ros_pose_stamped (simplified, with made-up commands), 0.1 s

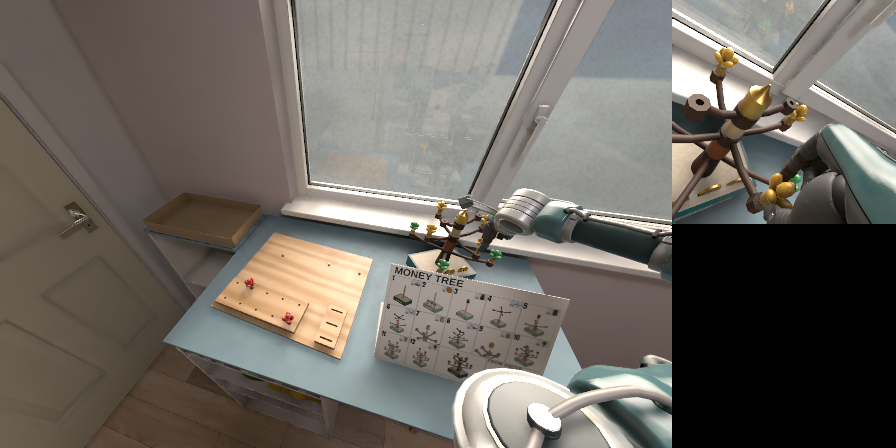R 308 -642 1159, 2 -5 -100, 43 -90 5, 11, tips 15 27 124, 16 62 125, 7 45 63, -10 43 56, -22 42 51. Base. Head -30 40. Camera 124 -50 1616, 66 -38 -64, -50 -87 0
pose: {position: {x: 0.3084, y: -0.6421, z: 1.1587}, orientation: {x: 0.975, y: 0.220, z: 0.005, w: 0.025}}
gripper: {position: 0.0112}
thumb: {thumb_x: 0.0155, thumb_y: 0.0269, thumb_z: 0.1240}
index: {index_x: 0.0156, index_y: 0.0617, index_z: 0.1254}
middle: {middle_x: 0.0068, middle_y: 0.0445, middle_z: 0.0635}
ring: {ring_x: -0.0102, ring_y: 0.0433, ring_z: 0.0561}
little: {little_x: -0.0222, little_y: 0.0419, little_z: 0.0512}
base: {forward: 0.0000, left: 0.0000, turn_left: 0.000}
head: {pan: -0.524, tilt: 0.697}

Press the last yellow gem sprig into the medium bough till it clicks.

pose: {position: {x: 0.3083, y: -0.6422, z: 1.1551}, orientation: {x: 0.975, y: 0.221, z: 0.005, w: 0.025}}
gripper: {position: 0.0000}
thumb: {thumb_x: 0.0161, thumb_y: 0.0329, thumb_z: 0.1229}
index: {index_x: 0.0165, index_y: 0.0553, index_z: 0.1238}
middle: {middle_x: 0.0068, middle_y: 0.0446, middle_z: 0.0637}
ring: {ring_x: -0.0103, ring_y: 0.0435, ring_z: 0.0557}
little: {little_x: -0.0218, little_y: 0.0419, little_z: 0.0513}
